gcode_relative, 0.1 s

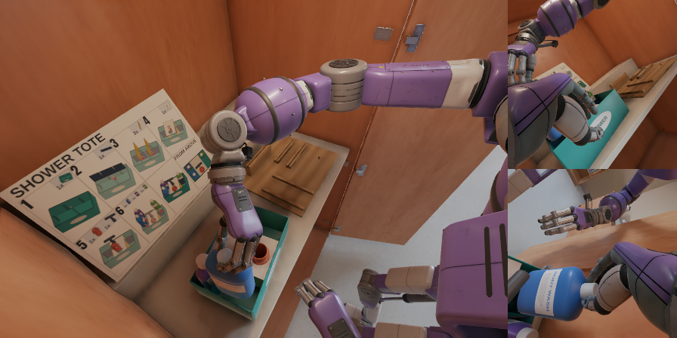R 412 234 272, 17 55 -82, -95 30 0, 22, tips 15 27 124, 21 64 126, 4 65 125, -12 59 122. L 249 180 126, 48 -34 -81, -66 47 -59, 22, tips 15 -28 124, 21 -66 125, 4 -65 125, -13 -66 122. Base. Camera 257 346 697, 39 -55 -74, -86 -51 -7

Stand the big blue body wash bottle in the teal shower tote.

T1 G91 G1 X-0.1 Y0.0 Z-5.3 A0.0 B0.0 C-0.7 S7.4
T2 G91 G1 X0.0 Y0.0 Z0.0 A0.0 B0.0 C0.0 S21.8
